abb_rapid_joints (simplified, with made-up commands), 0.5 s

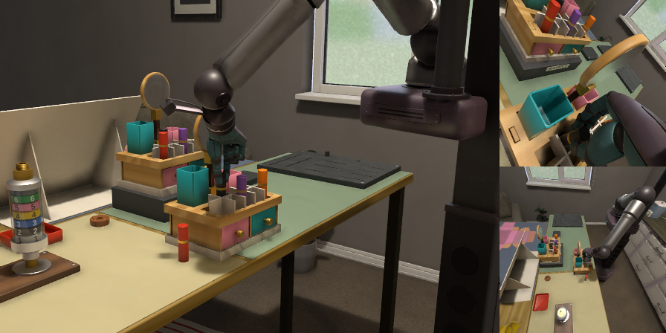R joints -87 63 -23 79 -12 62 128, 308 427 139, -1 -3 -100, 65 -76 1, 15, tips 15 29 124, 24 58 126, 7 60 126, -10 43 56, -22 42 51. Torso joints 843. Base. Camera -610 1138 452, 73 -64 -24, -65 -76 1
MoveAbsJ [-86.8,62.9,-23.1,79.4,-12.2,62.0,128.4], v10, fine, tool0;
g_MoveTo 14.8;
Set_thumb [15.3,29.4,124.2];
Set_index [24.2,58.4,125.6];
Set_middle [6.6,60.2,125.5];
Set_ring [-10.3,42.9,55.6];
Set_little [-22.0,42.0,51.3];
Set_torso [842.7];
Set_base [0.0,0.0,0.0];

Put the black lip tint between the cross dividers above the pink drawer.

MoveAbsJ [-86.7,63.9,-22.9,79.0,-12.0,61.4,128.7], v20, fine, tool0;
g_MoveTo 0.0;
Set_thumb [16.4,42.5,120.4];
Set_index [22.8,51.6,123.4];
Set_middle [6.1,53.1,122.4];
Set_ring [-10.7,42.4,56.1];
Set_little [-21.3,41.1,52.1];
